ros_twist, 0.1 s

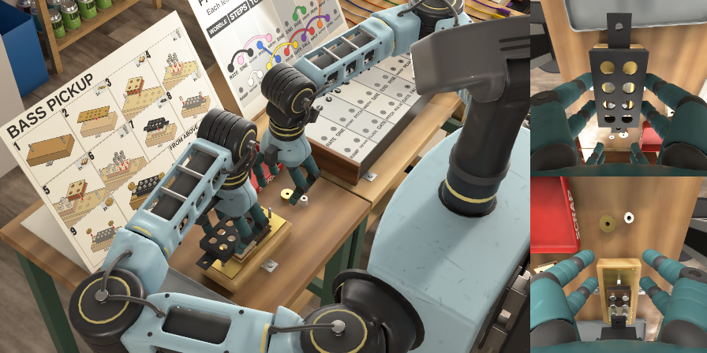R 395 -118 90, 0 0 -100, -100 -1 0, 51, tips 18 -34 131, 19 34 131, -19 34 131, -19 -34 131. L 395 35 107, 0 -1 -100, 100 1 0, 48, tips 19 32 130, 19 -32 131, -19 -32 131, -19 32 131. Base. Camera -73 584 1016, 40 -55 -73, -80 -60 1

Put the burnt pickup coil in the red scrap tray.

right_twist: {linear: {x: 0.003, y: 0.170, z: -0.004}, angular: {x: 0.00, y: 0.00, z: 0.00}}
right_gripper: {position: 0.051}
right_thumb: {thumb_x: 0.000, thumb_y: 0.000, thumb_z: 0.000}
right_index: {index_x: 0.000, index_y: 0.000, index_z: 0.000}
right_middle: {middle_x: 0.000, middle_y: 0.000, middle_z: 0.000}
right_ring: {ring_x: 0.000, ring_y: 0.000, ring_z: 0.000}
left_twist: {linear: {x: 0.002, y: 0.244, z: -0.001}, angular: {x: 0.00, y: 0.00, z: 0.00}}
left_gripper: {position: 0.033}
left_thumb: {thumb_x: 0.000, thumb_y: 0.000, thumb_z: 0.000}
left_index: {index_x: 0.000, index_y: 0.000, index_z: 0.000}
left_middle: {middle_x: 0.000, middle_y: 0.000, middle_z: 0.000}
left_ring: {ring_x: 0.000, ring_y: 0.000, ring_z: 0.000}
cmd_vel: {linear: {x: 0.000, y: 0.000}, angular: {z: 0.00}}
